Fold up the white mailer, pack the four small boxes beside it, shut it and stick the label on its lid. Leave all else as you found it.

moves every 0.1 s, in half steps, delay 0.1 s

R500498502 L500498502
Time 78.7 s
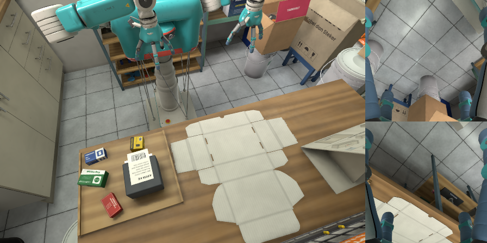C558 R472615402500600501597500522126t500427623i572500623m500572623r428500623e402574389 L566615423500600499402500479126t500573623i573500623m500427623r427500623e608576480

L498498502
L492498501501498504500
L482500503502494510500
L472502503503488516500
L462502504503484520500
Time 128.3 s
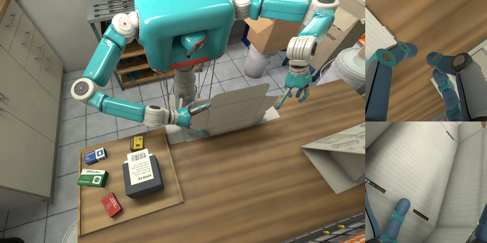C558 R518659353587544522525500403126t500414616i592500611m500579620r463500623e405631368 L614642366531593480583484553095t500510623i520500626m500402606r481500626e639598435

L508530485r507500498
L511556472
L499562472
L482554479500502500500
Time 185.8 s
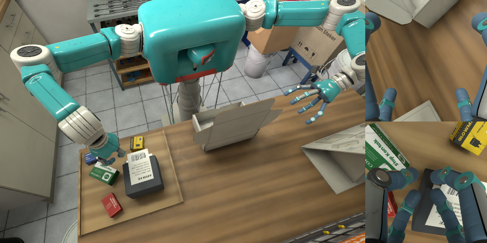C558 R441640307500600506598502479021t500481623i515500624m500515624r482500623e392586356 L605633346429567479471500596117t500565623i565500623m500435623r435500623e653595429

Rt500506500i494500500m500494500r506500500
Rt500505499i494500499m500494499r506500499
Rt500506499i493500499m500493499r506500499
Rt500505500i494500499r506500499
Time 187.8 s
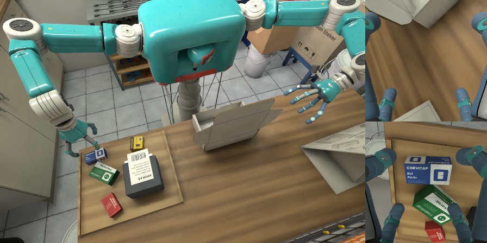C558 R410649319496600495593501463079t500454623i546500623m500547623r453500623e376583381 L605633346429567479471500596117t500565623i565500623m500435623r435500623e653595429

R509558478t500504500i495500500m500495500r505500500
R505562491t500505500i495500500m500495500r505500500
R500550498t500505500i495500500m500495500r505500500
R498524500498498500500t500505500i495500500m500495500r505500500
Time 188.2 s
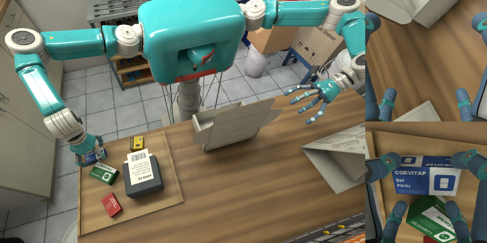C558 R412660315496600495593501463071t500458623i542500623m500542623r458500623e377586376 L605633346429567479471500596117t500565623i565500623m500435623r435500623e653595429

Rt500505500i495500500m500495500r505500500
Rt500505500i495500500m500495500r505500500
R500496502t500505500i495500500m500495500r505500500
Rt500501500i498500500m500499500r501500500
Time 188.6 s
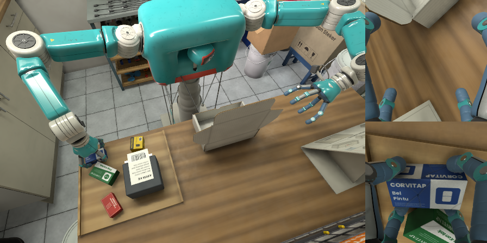C558 R412664314496600494593501463059t500464623i536500623m500537623r463500623e377587375 L605633346429567479471500596117t500565623i565500623m500435623r435500623e653595429

Rt500504499i494500499m500493499r507500499
Rt500509497i487500496m500487496r514500496
Rt500513496i482500494m500482494r519500494
Ri483500495m500483495r517500495
Rt500511497
R500490502
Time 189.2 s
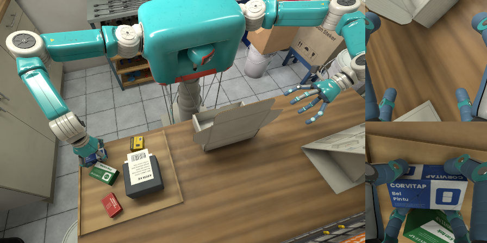C558 R412663314496600494593501463054t500466623i534500622m500534622r466500623e377587375 L605633346429567479471500596117t500565623i565500623m500435623r435500623e653595429

R500476502
R500466500
R500464500
R498444500
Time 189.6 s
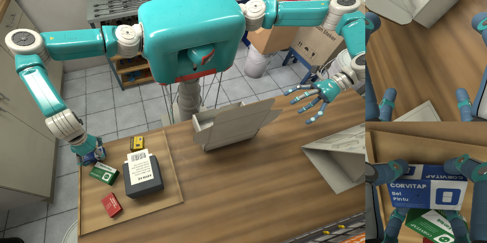C558 R412659314496600494593501463054t500466623i534500622m500534622r466500623e377586376 L605633346429567479471500596117t500565623i565500623m500435623r435500623e653595429

R500406500500502500500
R527402504
R577440511500502500500
R612476516500504500500e526498451
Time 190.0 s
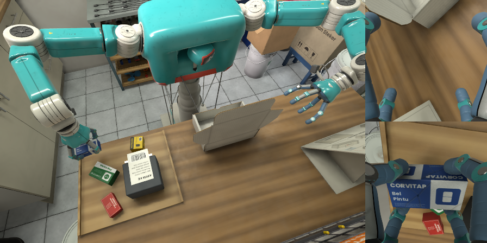C558 R419642316496600494593501462054t500466623i534500622m500534622r466500623e378584376 L605632346429567479471500596117t500565623i565500623m500435623r435500623e653595429

R624488516500504500500e536500437
R627488517500504500500e545502430
R627492519500504500500e554504424
R627490519500504498500e564500424
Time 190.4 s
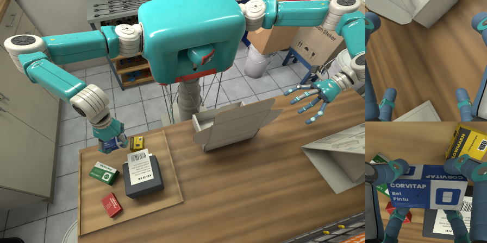C558 R446640320495600494591502460054t500466623i534500622m500534622r466500623e388584361 L605633346429567479471500596117t500565623i565500623m500435623r435500623e653595429

R627490517500504498500
R627490519500506500500
R627490517
R625490522500504498500
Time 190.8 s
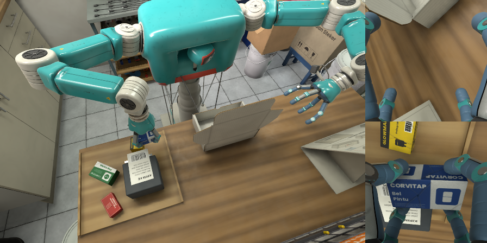C558 R469639323495600495590502457054t500466623i534500622m500534622r466500623e401584349 L605633346429567479471500596117t500565623i565500623m500435623r435500623e653595429

R623492530500504498500e603494450
R620496539e607490460
R621496543500502500500e614494467
R618502539e613500475
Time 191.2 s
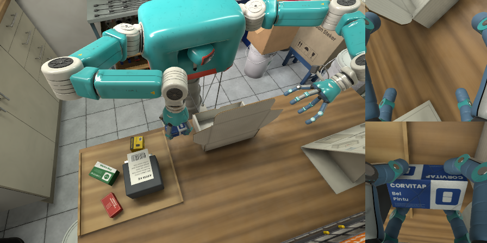C558 R499638331495600495589502455054t500466623i534500622m500534622r466500623e430583337 L605633346429567479471500596117t500565623i565500623m500435623r435500623e653595429

R620510537500502498500e619502484
R619520531500502498500
R618528527498504498500
R590524519
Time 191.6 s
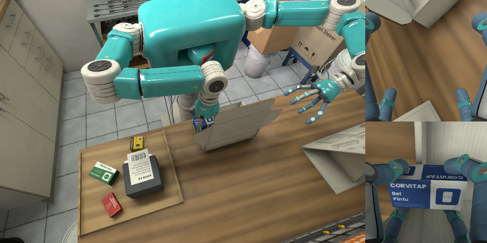C558 R521641338495600495588502453054t500466623i534500622m500534622r466500623e449584335 L605633346429567479471500596117t500565623i565500623m500435623r435500623e653595429

R544510511
hold
hold
hold
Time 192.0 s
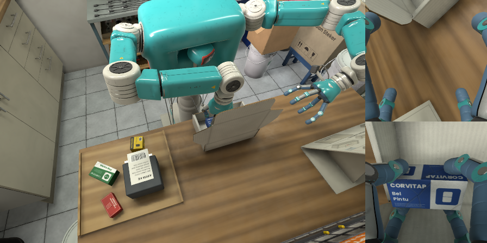C558 R530644339496600495588501452054t500466623i534500622m500534622r466500623e462586336 L605633346429567479471500596117t500565623i565500623m500435623r435500623e653595429

hold
R498498502
hold
R498498502
hold
R498496502
hold
R498500502
R499518504
R499540504
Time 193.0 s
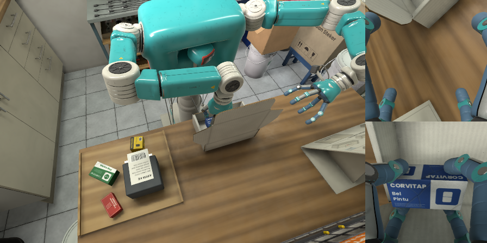C558 R530644340496600495588501452054t500466623i534500622m500534622r466500623e461586336 L605633346429567479471500596117t500565623i565500623m500435623r435500623e653595429

R499550504
R498552502
R498554502
R500552502e504526497
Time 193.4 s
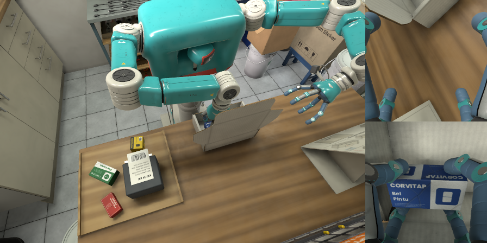C558 R530655340496600495588501452054t500466623i534500622m500534622r466500623e462592335 L605633346429567479471500596117t500565623i565500623m500435623r435500623e653595429

R500536502e506518499
R500518502e502508500
R498510502
R498512502
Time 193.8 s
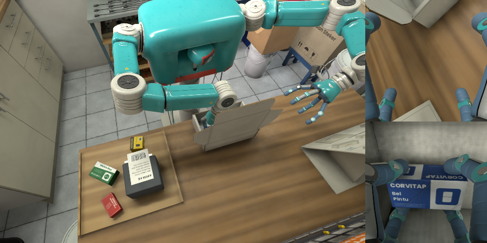C558 R530664340496600495588501452054t500466623i534500622m500534622r466500623e462596335 L605632346429567479471500596117t500565623i565500623m500435623r435500623e653595429

hold
hold
hold
hold
hold
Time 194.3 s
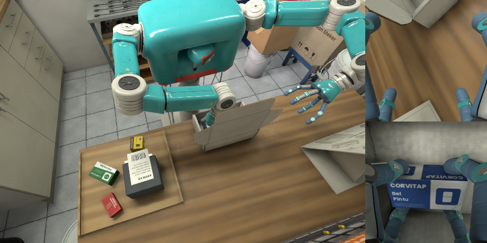C558 R530665340496600495588501452054t500466623i534500622m500534622r466500623e463597335 L605633346429567479471500596117t500565623i565500623m500435623r435500623e653595429

Rt500505498i492499498m500492498r508499498
Rt500499500i499500500m500499500r501500500
Rt500499500i501500500m500501500r499500500
Rt500498500i502500500m500502500r498500500
Rt500497500i503500500m500503500r497500500
Rt500496500i504500500m500504500r496500500
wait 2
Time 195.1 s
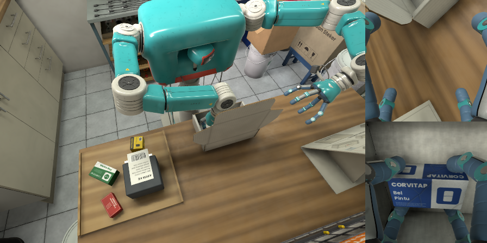C558 R530665340496600495588501452065t500461623i539500623m500539623r461500623e462597335 L605633346429567479471500596117t500565623i565500623m500435623r435500623e653595429

Rt500499500
Ri501500500
hold
R500496500r499500500
R500488500
R500474502t500499500
R498454502
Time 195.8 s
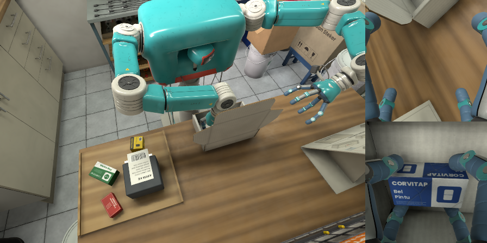C558 R530664340496600495588501452066t500460623i540500623m500540623r460500623e462597335 L605633346429567479471500596117t500565623i565500623m500435623r435500623e653595429

R498432502
R500420502
R500418502
R500434500
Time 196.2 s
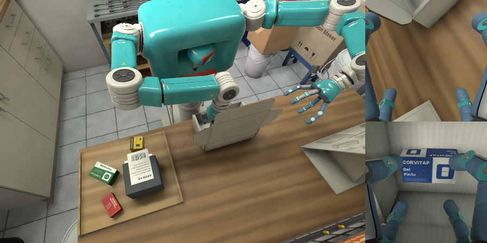C558 R530652340496600495588501452067t500459623i540500623m500540623r459500623e461590335 L605633346429567479471500596117t500565623i565500623m500435623r435500623e653595429

R498468500
R498492502
hold
hold
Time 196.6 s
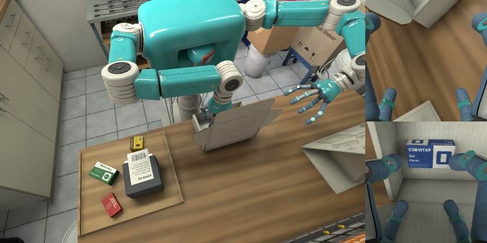C558 R530644340496600495588501452067t500459623i540500623m500540623r459500623e461586336 L605633346429567479471500596117t500565623i565500623m500435623r435500623e653595429

hold
R453484500500504500500t500496500i505500500m500505500r496500500
R409472499500508500500t500487500i513500500m500514500r487500500e408478495
R386470497502508498500t500480500i521500500m500521500r479500500e385476501
R387474493502506498500t500483500
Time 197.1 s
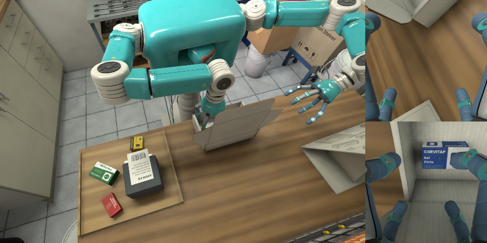C558 R521641340496600495587501450076t500455623i544500623m500544623r455500623e452584335 L605633346429567479471500596117t500565623i565500623m500435623r435500623e653595429

R389484480500506500500i511500500
R391492468500506500500
R392496461500506500500m500502500
R392498459500508500500
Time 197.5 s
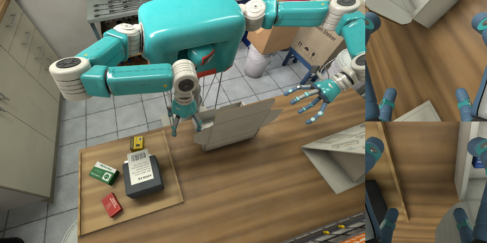C558 R497638335497600495584500446109t500438623i562500623m500561623r439500623e427582338 L605633346429567479471500596117t500565623i565500623m500435623r435500623e653595429

R391500457500514498500
R393504457500522498500e409498550
R395506457499528496500
R395506455499532496500
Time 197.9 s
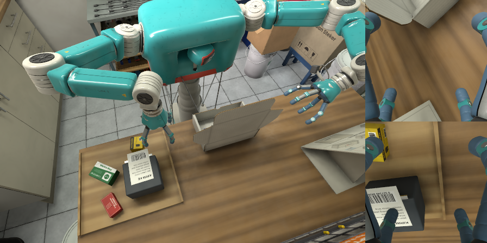C558 R471639324498600495576498435111t500438623i562500623m500562623r438500623e401583349 L605632346429567479471500596117t500565623i565500623m500435623r435500623e653595429

R393506455501532496500
R393506455499532494500
R393506457499532494500
R393506457499532494500
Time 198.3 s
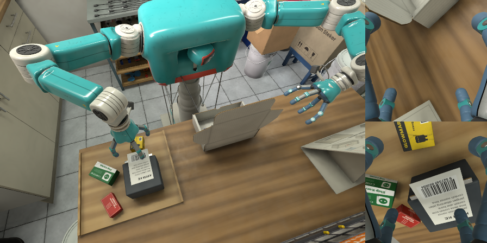C558 R449641314501600495559495419111t500438623i562500623m500562623r438500623e389585360 L605633346429567479471500596117t500565623i565500623m500435623r435500623e653595429

R395506455499532496500
R402506460499530496500
R437502476500520498500
hold
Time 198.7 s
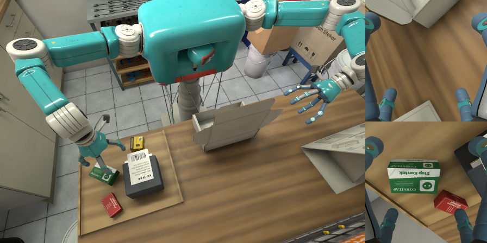C558 R430642305504600495541494409111t500438623i562500623m500562623r438500623e384586365 L605633346429567479471500596117t500565623i565500623m500435623r435500623e653595429

R500496500
hold
R498502498t500506500i496500500m500495500r505500500
R494522489i495500500m500494500r506500500
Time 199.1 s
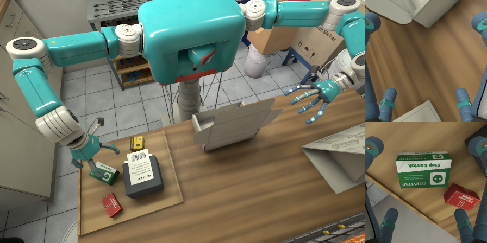C558 R427642304504600495538494408111t500438623i562500623m500562623r438500623e384586365 L605633346429567479471500596117t500565623i565500623m500435623r435500623e653595429

R492544477t500505500i495500500m500494500r506500500e508508487
R489556469498498500500i495500500m500494500r506500500
R487556470i495500500m500494500r506500500
R491560483t500502500i495500500m500494500r506500500
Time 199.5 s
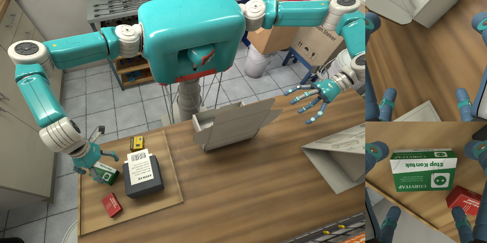C558 R425652298504600494538493408098t500444623i556500623m500555623r446500623e386589361 L605633346429567479471500596117t500565623i565500623m500435623r435500623e653595429

R497558494t500503500i495500500m500494500r506500500
R500538502t500504500i495500500m500494500r506500500
Rt500504500i495500500m500494500r506500500
Rt500504500i495500500m500495500r505500500
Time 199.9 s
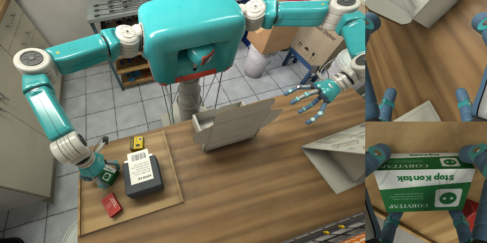C558 R425662297504600494538493408089t500447623i551500623m500549623r452500623e387592360 L605633346429567479471500596117t500565623i565500623m500435623r435500623e653595429

Rt500504500i495500500m500495500r505500500
Rt500504500i500500501m500500501r501500500
Rt500502500i495500500m500495500r505500500
Rt500507500i487500499m500488499r512500499
Rt500511500i480500498m500481497r518500498
Rt500512500i481500498m500481497r518500497
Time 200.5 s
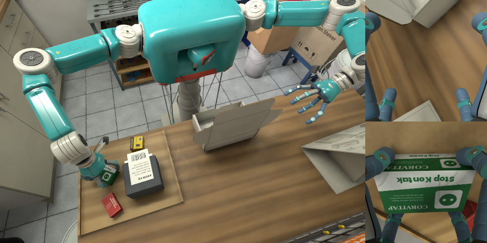C558 R425662297504600494538493408079t500451623i547500623m500544623r457500623e387592360 L605633346429567479471500596117t500565623i565500623m500435623r435500623e653595429

Rt500511499
R500496502
R500484502
R500470500
R500464500
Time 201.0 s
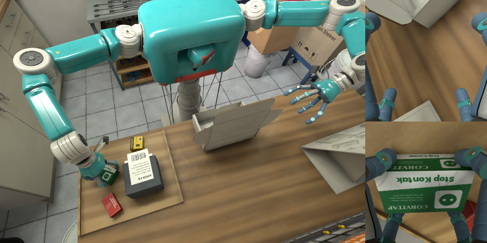C558 R425661297504600494538493408078t500452623i547500623m500543623r458500623e387591360 L605633346429567479471500596117t500565623i565500623m500435623r435500623e653595429

R498458502
R498428502
R507402505
R540420520500492500500
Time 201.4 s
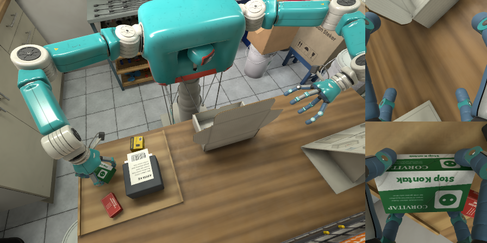C558 R424651297504600494539493408078t500452623i547500623m500543623r458500623e386589362 L605633346429567479471500596117t500565623i565500623m500435623r435500623e653595429

R577458536500482500500
R599482546500476500500e517488483
R606488549500474500500e524490476
R608490551502474500500e531494468
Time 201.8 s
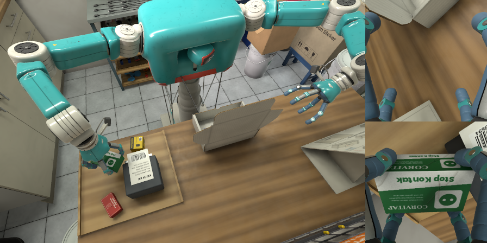C558 R438640303504600494548493413078t500452623i547500623m500543623r458500623e388586360 L605633346429567479471500596117t500565623i565500623m500435623r435500623e653595429

R608492551502476498500
R610492550500476498500
R608492551500474500500
R606490549500474500500
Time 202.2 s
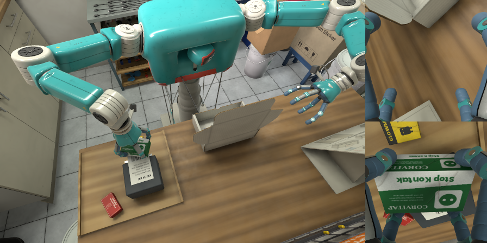C558 R464639316506600495566493425078t500452623i547500623m500543623r458500623e399585350 L605633346429567479471500596117t500565623i565500623m500435623r435500623e653595429

R608492551500476500500e567494454
R610494549500480500500e578492455
R609494547500484500500e586494457
R609496545500486498500e593496462
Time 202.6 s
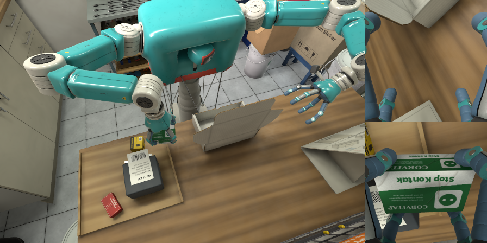C558 R484638325506600496576493436078t500452623i547500623m500543623r458500623e411584343 L605632346429567479471500596117t500565623i565500623m500435623r435500623e653595429

R611498544500488498500
R610500540500490500500
R612502538500490500500
R613506532500492498500
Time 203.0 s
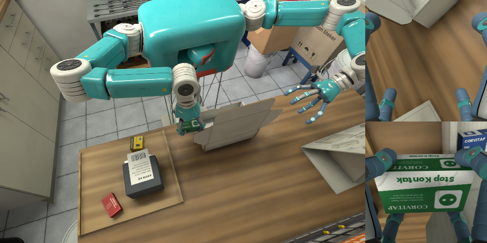C558 R508638335506600497582494443078t500452623i547500623m500543623r458500623e433583336 L605633346429567479471500596117t500565623i565500623m500435623r435500623e653595429

R612510530500492498500e613506497
R610510528500492500500e615504507
R612510528500492500500e614508515
R612510530498492498500e613512524
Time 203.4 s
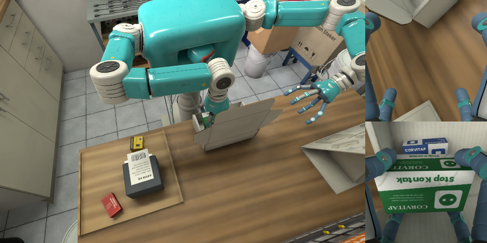C558 R535641342506600498586494449078t500452623i547500623m500543623r458500623e464585337 L605633346429567479471500596117t500565623i565500623m500435623r435500623e653595429

R604510527498492498500e602512529
R566506517
Rm501483497
R500496502m501483497
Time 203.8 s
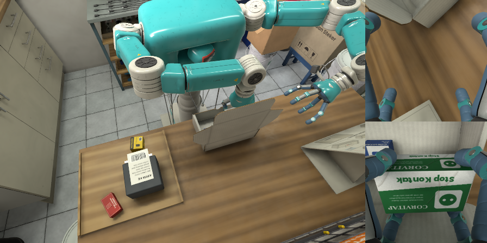C558 R553643347506600498588494452078t500452623i547500623m500543623r458500623e478587342 L605633346429567479471500596117t500565623i565500623m500435623r435500623e653595429

Rm501483497
R498500502m501483497
R496518501m501483497
R496540501m501483497
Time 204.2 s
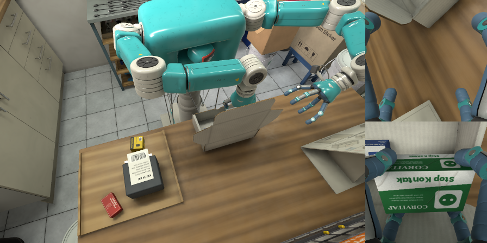C558 R553644347507600498588493452078t500452623i547500623m500543623r458500623e478588341 L605633346429567479471500596117t500565623i565500623m500435623r435500623e653595429

R498550502500498500500m501483497
R498552502m502483497
R498552502m502483497
R500550502m502483497
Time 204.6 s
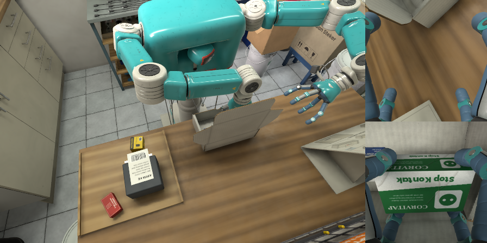C558 R552655347507600498588493453078t500452623i547500623m500543623r458500623e478595340 L605633346429567479471500596117t500565623i565500623m500435623r435500623e653595429

R500536502m502483497
R500520500m502483497
R498510500m502483497
R498510502m502483497
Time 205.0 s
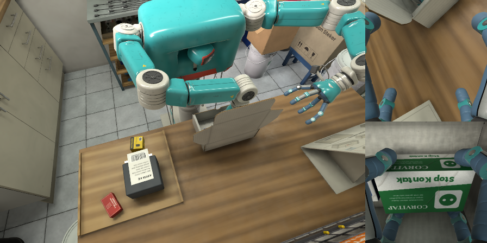C558 R553662347507600498588493453078t500452623i547500623m500543623r458500623e479598340 L605633346429567479471500596117t500565623i565500623m500435623r435500623e653595429

R498506502m502483497
Rm502483497
Rm502483497
Rm502483497
Rt500508500i486500499m501487498r512500498
Rt500503500i495500500m500496500r504500500
Rt500499500i501500500m500501500r499500500
